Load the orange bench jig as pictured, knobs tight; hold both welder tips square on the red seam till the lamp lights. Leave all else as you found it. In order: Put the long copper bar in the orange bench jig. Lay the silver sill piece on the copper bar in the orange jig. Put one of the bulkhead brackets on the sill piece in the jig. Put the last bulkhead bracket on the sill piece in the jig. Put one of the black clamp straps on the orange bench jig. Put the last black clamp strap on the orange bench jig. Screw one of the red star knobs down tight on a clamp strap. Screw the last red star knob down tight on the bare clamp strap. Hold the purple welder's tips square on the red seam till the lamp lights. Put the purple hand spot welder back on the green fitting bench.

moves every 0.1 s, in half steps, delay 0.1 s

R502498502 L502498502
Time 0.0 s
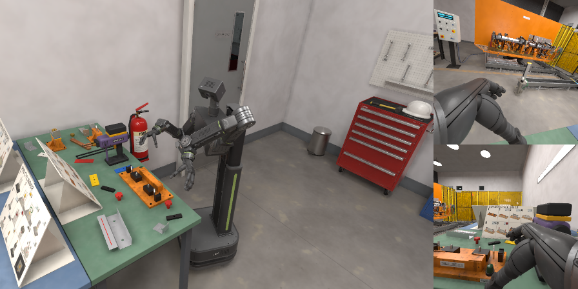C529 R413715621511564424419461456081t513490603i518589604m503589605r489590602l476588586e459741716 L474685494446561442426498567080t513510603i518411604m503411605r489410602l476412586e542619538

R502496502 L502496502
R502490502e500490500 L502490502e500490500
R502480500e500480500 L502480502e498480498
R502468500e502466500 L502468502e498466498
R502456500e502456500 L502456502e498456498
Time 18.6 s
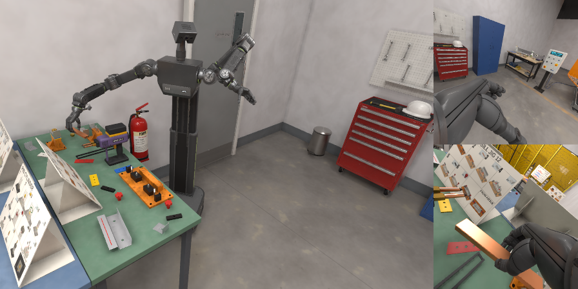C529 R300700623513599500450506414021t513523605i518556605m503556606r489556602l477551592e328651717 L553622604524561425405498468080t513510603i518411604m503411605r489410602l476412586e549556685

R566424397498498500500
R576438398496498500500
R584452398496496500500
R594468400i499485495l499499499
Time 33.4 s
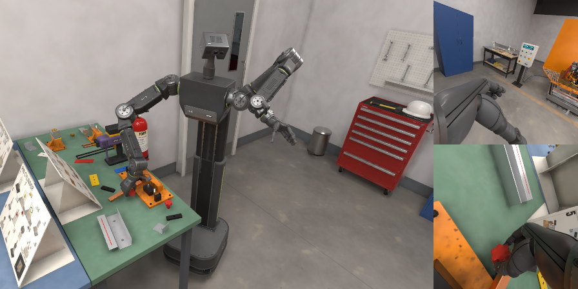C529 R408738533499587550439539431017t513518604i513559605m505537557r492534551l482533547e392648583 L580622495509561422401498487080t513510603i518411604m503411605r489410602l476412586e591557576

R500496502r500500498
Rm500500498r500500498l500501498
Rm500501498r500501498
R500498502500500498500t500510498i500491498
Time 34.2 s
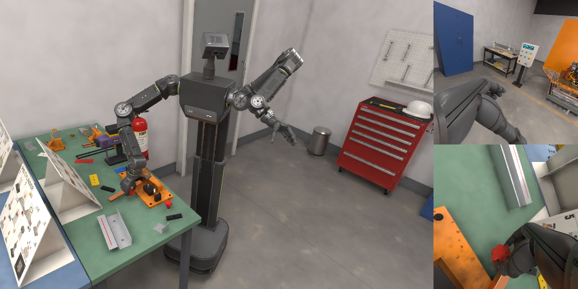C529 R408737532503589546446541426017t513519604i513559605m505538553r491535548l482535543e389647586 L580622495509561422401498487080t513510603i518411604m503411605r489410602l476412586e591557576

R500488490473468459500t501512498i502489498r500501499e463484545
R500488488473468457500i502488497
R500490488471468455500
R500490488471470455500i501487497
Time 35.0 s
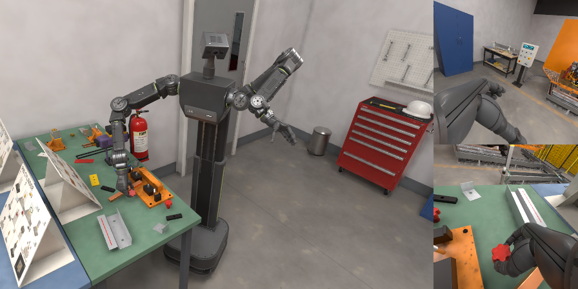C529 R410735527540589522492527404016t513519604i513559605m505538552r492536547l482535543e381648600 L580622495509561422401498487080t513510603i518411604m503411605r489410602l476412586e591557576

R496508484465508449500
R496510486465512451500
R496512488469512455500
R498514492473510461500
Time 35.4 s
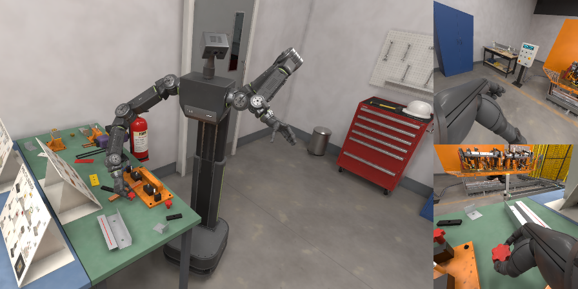C529 R410736523565576503493510401016t513519604i513559605m505538552r492536547l482535543e387661607 L580622495509561422401498487080t513510603i518411604m503411605r489410602l476412586e591557576

R500522496481506472500
R502528498488504484500
R504524500
R504512502498502498500
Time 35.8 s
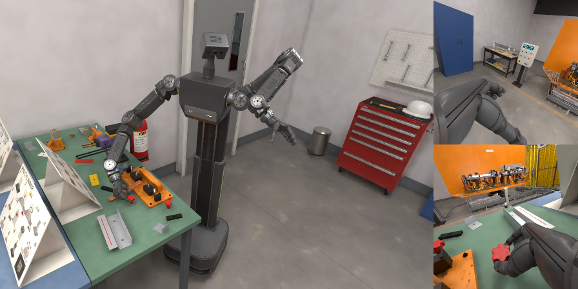C529 R410740522574567495491502400016t513519604i513559605m505538552r492536547l482535543e395669605 L580622495509561422401498487080t513510603i518411604m503411605r489410602l476412586e591557576

R502502502t501510498i501490498
Rt501507499i501494499m500500501
Rt500505499i500495499m500500502r500500501l500499501
Rr500499502
R500502500t501505499m500499502l500499502
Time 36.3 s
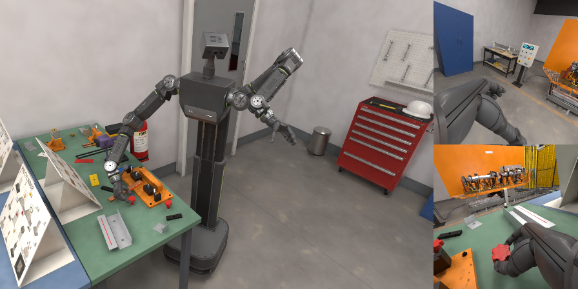C529 R410741522574567494491502400017t513519605i513559605m505538554r492536548l482535543e395669605 L580622495509561422401498487080t513510603i518411604m503411605r489410602l476412586e591557576

R498504500m500499502
R498506500
hold
R500504502
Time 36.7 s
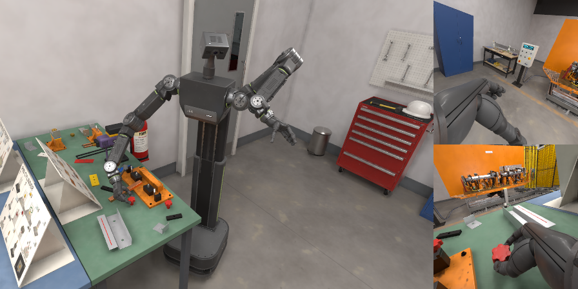C529 R410742522574567494490502400017t513519604i512559605m505537556r492535549l482534545e396670604 L580622495509561422401498487080t513510603i518411604m503411605r489410602l476412586e591557576

R502504502
R502504502
hold
R500502502
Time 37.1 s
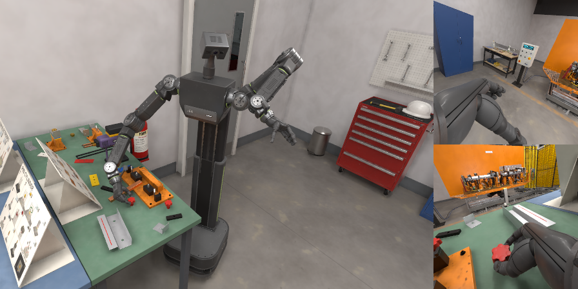C529 R410742521574567494491502400017t513519604i512559605m505537556r492535549l482534545e397670604 L580622495509561422401498487080t513510603i518411604m503411605r489410602l476412586e591557576

Rt499507499i501494499r500500501l501500500
R500498502t499508499i501493499
Rt499509498i501492498m500501499r500501499l501500499
Rm500501498l500501499
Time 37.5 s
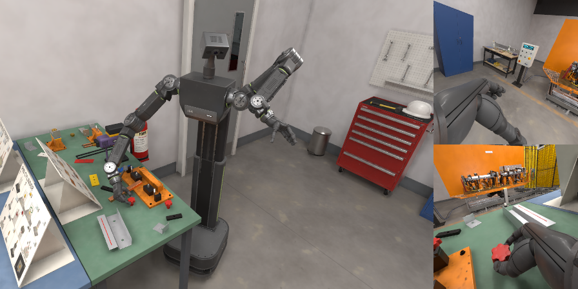C529 R410742522574567494491502400016t513519605i513559605m505537556r492535550l482534545e397670604 L580622495509561422401498487080t513510603i518411604m503411605r489410602l476412586e591557575

hold
Rr500500499l500501499
hold
Rm500500499
Rt500504499i500496499
Rt500499500i500501500m500500501
Rm500500501
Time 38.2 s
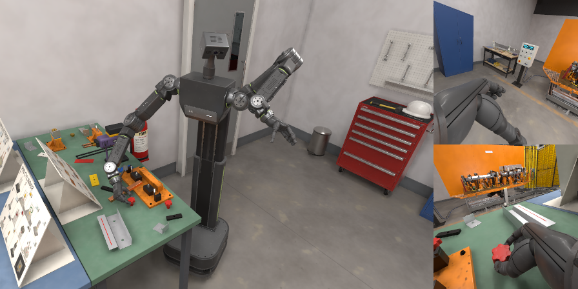C529 R410742522574567494491502400019t513518604i513560605m505538554r492536548l482535543e397670604 L580622495509561422401498487080t513510603i518411604m503411605r489410602l476412586e591557575

Rt500498500i500502500
Rt500498500i500502500
Rt500497500i500503500
Rt500491500i500509500m500499503r500500501l500499501
Ri500509500m500499505r500497503l501498503
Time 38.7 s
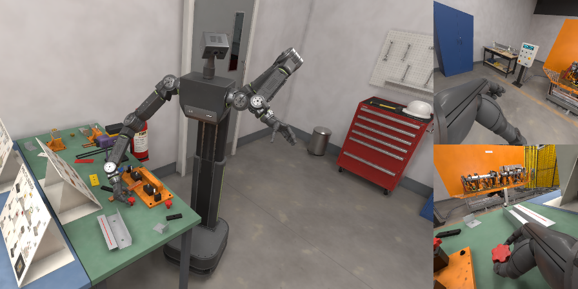C529 R410742522574567494491502400024t512514604i513564605m505537555r492536548l482535544e397670604 L580622495509561422401498487080t513510603i518411604m503411605r489410602l476412586e591557575

Rm500499506r500499505l500498505
Rm500500505l500500503
Rr500500503l500500502
Rm500500502l500500501
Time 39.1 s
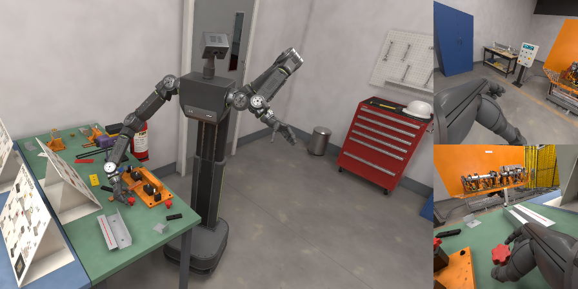C529 R410742522574567494491502400033t512508604i513571605m505537562r492534553l482533548e397670604 L580622495509561422401498487080t513510603i518411604m503411605r489410602l476412586e591557576

Rr500500502l500499502
Rr500500502
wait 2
R496488502
R486470504
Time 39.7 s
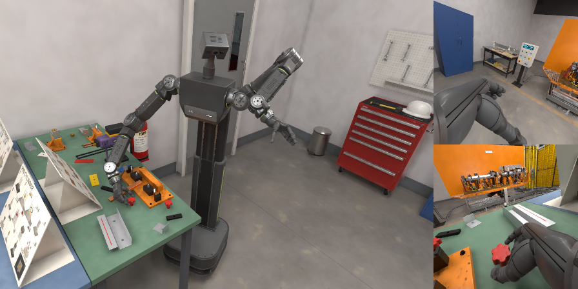C529 R410741522574567494491502400033t512508604i513571605m505536562r492534555l482533550e396670604 L580622495509561422401498487080t513510603i518411604m503411605r489410602l476412586e591557576

R478454508498494504500
R470448513496486510500
R470456519494476516500
R471470525489464524500
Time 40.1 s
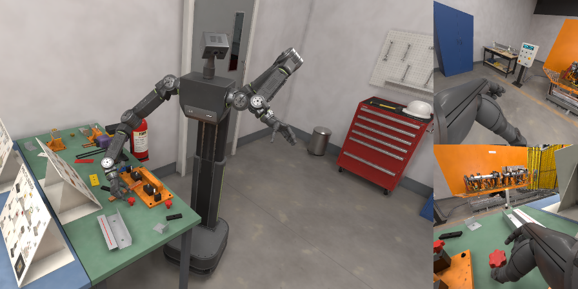C529 R405734523571571498497500400033t512508604i513571605m505536562r492534555l482533550e390665607 L580622495509561422401498487080t513510603i518411604m503411605r489410602l476412586e591557576

R475482527487458528500
R477488528487454530500
R477490530489454530500
R477490530489452532500
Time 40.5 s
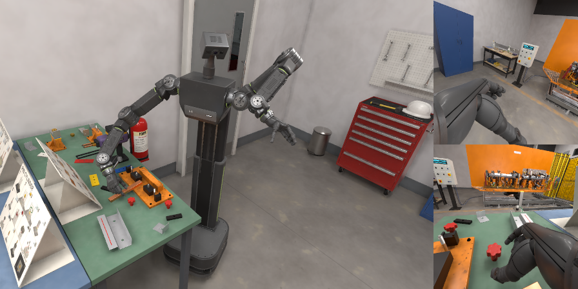C529 R400732528556582509523494403033t512508604i513571605m505536562r492534555l482533550e388662607 L580622495509561422401498487080t513510603i518411604m503411605r489410602l476412586e591557575

R477490532489452532500
R479490530487452532500e482474498
R479490530487454530500
R479492532487454530500
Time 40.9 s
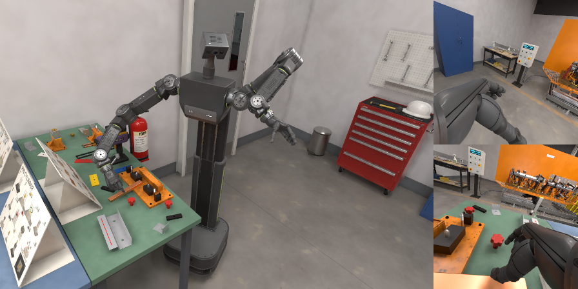C529 R395731534533593516554495416033t512508604i513571605m505536562r492534555l482533550e385658607 L580622495509561422401498487080t513510603i518411604m503411605r489410602l476412586e591557576

R479492532489456530500
R479492530489458528500
R485492524491466524500
R490494520494474518500
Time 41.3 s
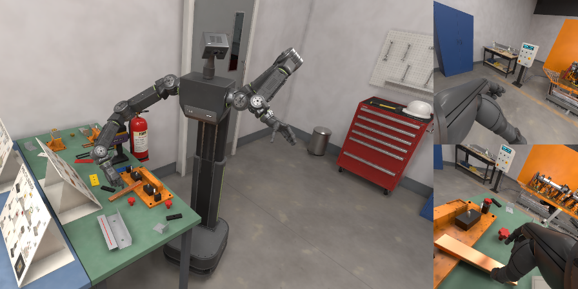C529 R391730538514598515572500431033t512508604i513571605m505536562r492534555l482533550e382655609 L580622495509561422401498487080t513510603i518411604m503411605r489410602l476412586e591557576

R494496514496484510500
hold
hold
hold
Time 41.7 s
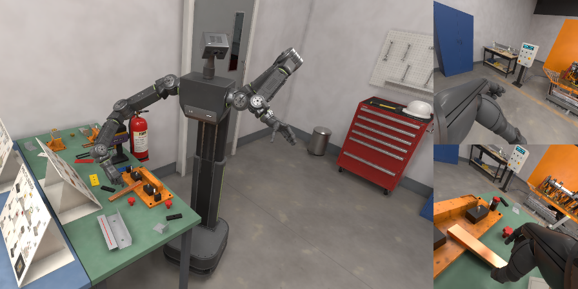C529 R390730539511598515576502435033t512508604i513571605m505536562r492534555l482533550e381654610 L580622495509561422401498487080t513510603i518411604m503411605r489410602l476412586e591557576

hold
Rt500499500i500502500m500500501
Rt500495501i501506501m500501512r500500503l501500502
Rt500488501i503511501m499513530r499502524l502497512
Rt500485499i504512500m498538540r497525544l499510534
Rt500487498i504512499m499546531r497552542l494538539
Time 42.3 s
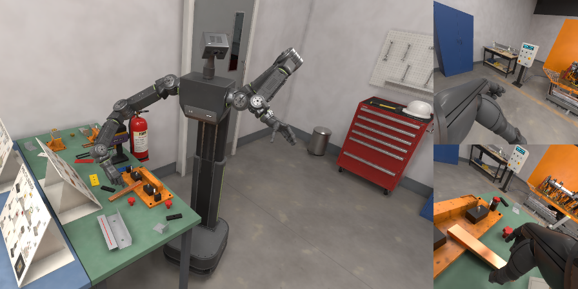C529 R390730539511598515576502435054t512497605i515581606m504547591r491535578l484530563e381654610 L580622495509561422401498487080t513510603i518411604m503411605r489410602l476412586e591557576

Rm500540514r498554524l493556524
Rm500523502r500531505l494543506
Rm500511500r501513498l499522495
Rr501506499l500509496
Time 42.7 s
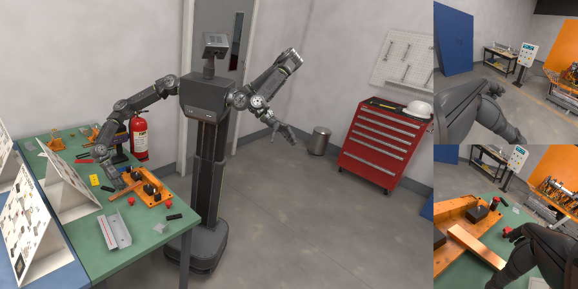C529 R391730539511598515576502435081t512490603i517587605m504588605r489585603l476582589e381654610 L580622495509561422401498487080t513510603i518411604m503411605r489410602l476412586e591557576

hold
Rt500502501i500499500m500500499r500501500
R508508506t500508501i500496500m500495499r500495500l500498501
R520520512t500509501i500496500m500494500l500496502
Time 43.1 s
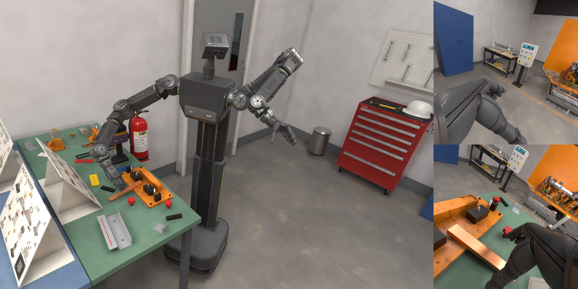C529 R391730540511598515576502435081t512491604i517584606m504588605r490588602l476587586e381654610 L580622495509561422401498487080t513510603i518411604m503411605r489410602l476412586e591557576

R530532519502500502500t501512500i500493499m500490500r500491500l501492504
R534540521t501508500i500495498m500487500r500488500
R528546519i500496498m500488500r500488500l500495503
R522548514t500502499i500494499m500495500r500490500l500492502
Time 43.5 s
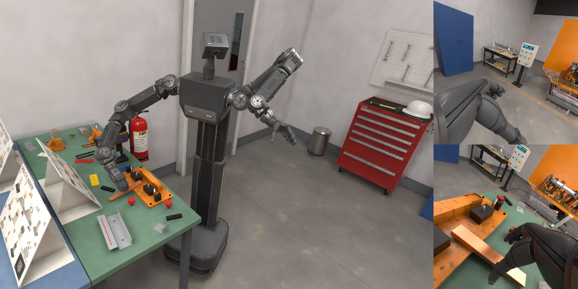C529 R396738543510598516576503435058t513504606i517576605m504573605r490574602l477579590e383657612 L580622495509561422401498487080t513510603i518411604m503411605r489410602l476412586e591557576

R512546508t500503498m500495500r500495500l500492502
R506540504t500499500i500496500m500498500l500495501
R502530502t500510500i500493500m500494500l500499499
Rt500504500i500499500m500499500l499502499
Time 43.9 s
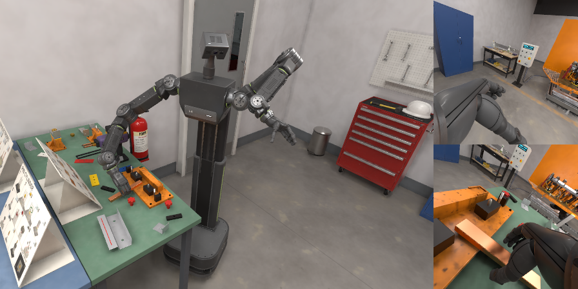C529 R397745543510598516576503435049t513508605i517568605m504569605r490571602l478569593e386661610 L580622495509561422401498487080t513510603i518411604m503411605r489410602l476412586e591557576

Rt500509500i500496500m500498500l499502499
Rt500499500i501502500m500501500l499503499
Rt500502500i500497500m500497500r500497500
Rt500504500i500495500m500495500r500495500l500502498
Rt500504500i500495500l500502498
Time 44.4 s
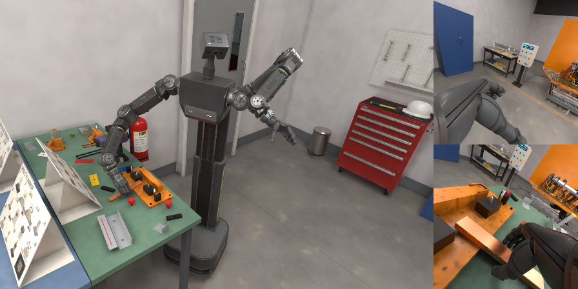C529 R397745543510598516576503435044t513511605i518567605m504568605r490569602l477569593e386661610 L580622495509561422401498487080t513510603i518411604m503411605r489410602l476412586e591557576

Rt500505500i500495500m500495500r500495500l499502498
Rt500505500i500495500m500495500r500495500
Ri500495500m500495500r500495500
Rt500505500i500495500m500495500r500495500l500498499
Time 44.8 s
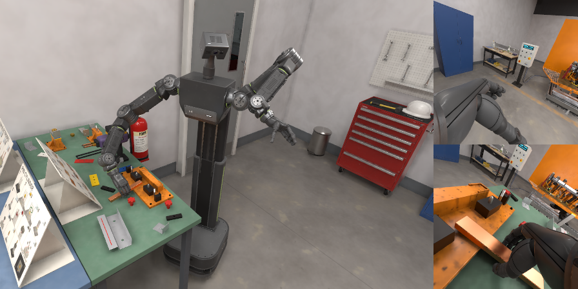C529 R397745543510598516576503435032t513517605i517561605m504562605r490563602l477570592e386661610 L580622495509561422401498487080t513510603i518411604m503411605r489410602l476412586e591557576

Rt500505500i500495500m500495500r500495500l500495500
Rt499505500i500497500m500495500r500495500l500494500
Rt499505500i500501500m499500500r500495500l500494500
Rt500502499i500498499m500499499r500493500l500493500
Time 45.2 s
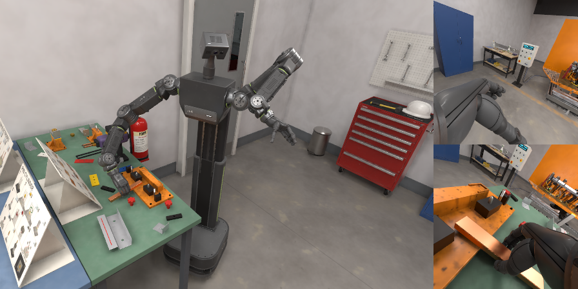C529 R397745543510598516576503435024t513521605i517558606m504558606r490557603l477564591e386661610 L580622495509561422401498487080t513510603i518411604m503411605r489410602l476412586e591557576

Rt501512496i500493498m500497498r500498499l500489500
Rt502521493i500488497m500493498r500496499
Rt503526491i500487497m500493498r500495498
Rt502524491i499487496m500493498r500496499l501499500
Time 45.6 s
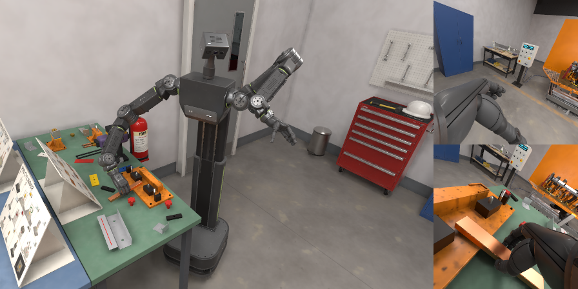C529 R397745543510598516576503435021t513523604i518556605m503556605r490556602l476555592e386661610 L580622495509561422401498487080t513510603i518411604m503411605r489410602l476412586e591557576

Rt502525491r500496499l501499500
R500494502
R500484502496500502500l500499500
R500468502494500502500e480478518
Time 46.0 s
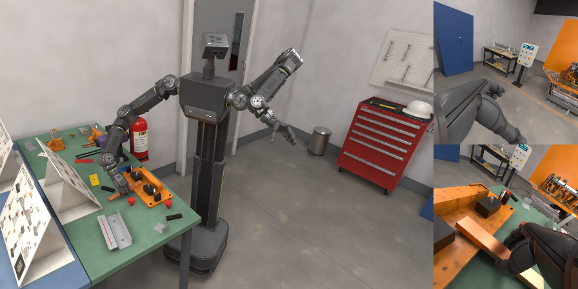C529 R397745543510598515576503435021t513523604i517556605m503556605r489556602l477555592e386661610 L580622495509561422401498487080t513510603i518411604m503411605r489410602l476412586e591557576

R502450504490500504500e471468529
R502440504488500504500e469462535
R504436506488500504500
R504442504488500504500
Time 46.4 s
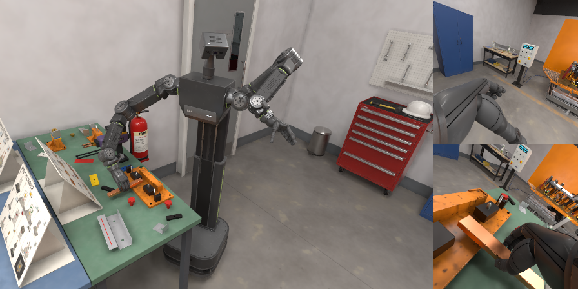C529 R397735544507599508576500435021t513523605i517557605m503556605r489556602l477555592e381655616 L580622495509561422401498487080t513510603i518411604m503411605r489410602l476412586e591557576

R502452502
R502466502494500502500t501524491r501496499l500498500
R500478502
hold
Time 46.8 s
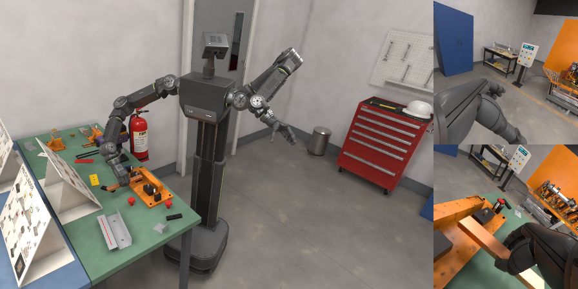C529 R397731544506600505576499435021t514523605i517557605m503556605r490555602l477554592e378652620 L580622495509561422401498487080t513510603i518411604m503411605r489410602l476412586e591557576

R502492502
hold
hold
R504488496500512500500
R508482492500526500500
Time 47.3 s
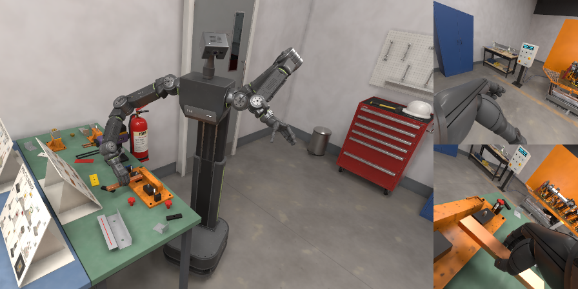C529 R397730543506600505575499434021t514523605i517556605m503556605r490555602l477553592e378652620 L580622495509561422401498487080t513510603i518411604m503411605r489410602l476412586e591557576

R512474486500544502500
R516468482500556502500
R518464480500564500500
R522466484498566498500t500524491i501486496l500499500
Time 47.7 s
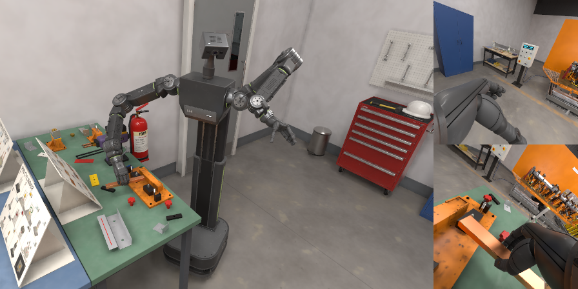C529 R399726540506600504552500414021t514523605i517557605m503556605r490555602l477553592e376648623 L580622495509561422401498487080t513510603i518411604m503411605r489410602l476412586e591557576

R528468495498566498500
R534470503498566498500
R538476517500566498500
R539482527500566498500
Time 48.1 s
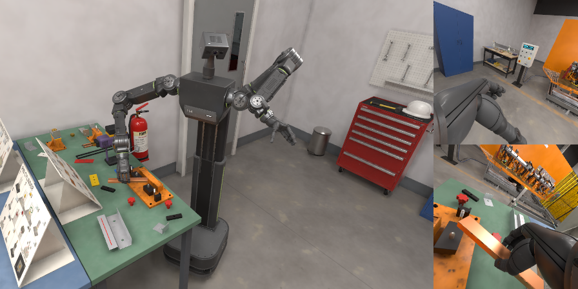C529 R405722541508600501510500401021t514523605i518556605m503556605r490555602l477553592e376648628 L580622495509561422401498487080t513510603i518411604m503411605r489410602l476412586e591557576

R543488541500564500500
R547492551498562500500
R553496565498562500500
R556500575500562500500e527538539
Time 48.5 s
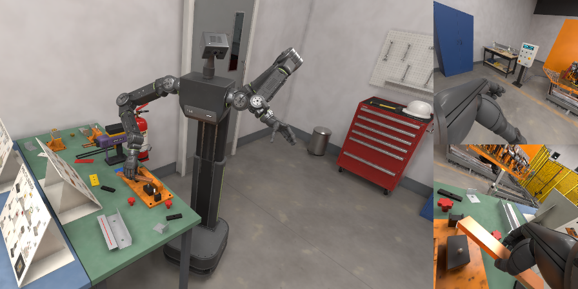C529 R412721548508600498478499402021t514523605i518556605m503556605r490555602l477553592e379654635 L580622495509561422401498487080t513510603i518411604m503411605r489410602l476412586e591557576

R558502583500562500500e531540537
R558506587500562500500t499524491e537544533
R556510583500556500500
R548518573502548500500
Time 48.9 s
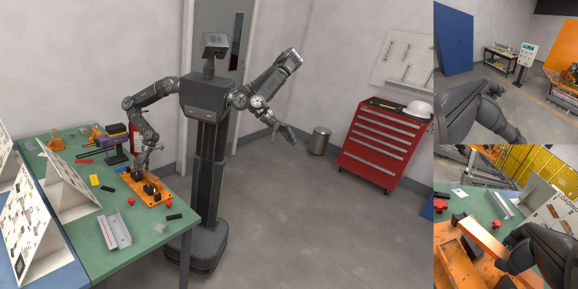C529 R421723562507600494445499417021t513523605i518556605m503556605r490555602l477553592e385661642 L580622495509561422401498487080t513510603i518411604m503411605r489410602l476412586e591557575

R535530551502534500500
R521536530
R510528514502508500500
hold
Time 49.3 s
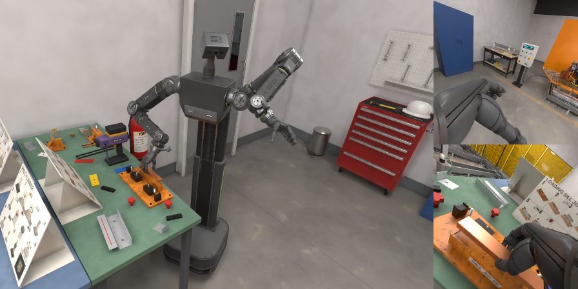C529 R426728568506600494433499426021t513523605i518556605m503556605r490555603l477553592e391667644 L580622495509561422401498487080t513510603i518411604m503411605r489410602l476412586e591557575

hold
R500498504
hold
hold
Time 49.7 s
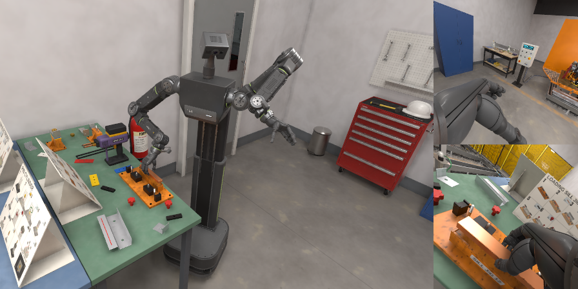C529 R426729568506600494432500426021t513523605i518556605m503556605r490555603l477553592e391667645 L580622495509561422401498487080t513510603i518411604m503411605r489410602l476412586e591557575

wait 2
R500496502
R500500502502502498500m501495499r500496498l501499500
R500506502504506496500
R500508502
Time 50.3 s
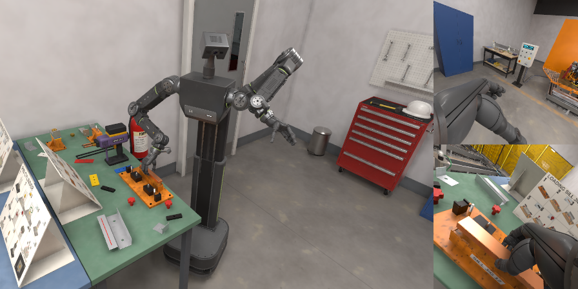C529 R426730568507600495432501427021t513523605i518556605m504556605r490556602l477553592e391667644 L580622495509561422401498487080t513510603i518411604m503411605r489410602l476412586e591557575

R500508502
R502508502
R502510504
R500510504
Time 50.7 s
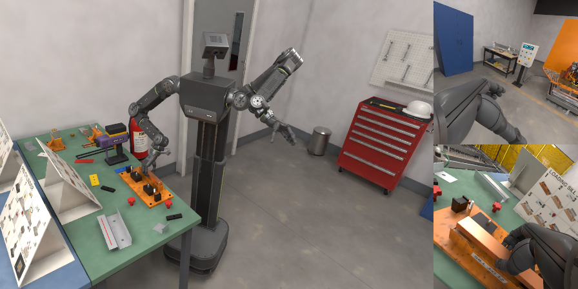C529 R426733568508600496431502428021t513523605i518556605m504556606r490556602l477553592e392668644 L580622495509561422401498487080t513510603i518411604m503411605r489410602l476412586e591557575

R500510502
R500508502
R502506502
R500504502
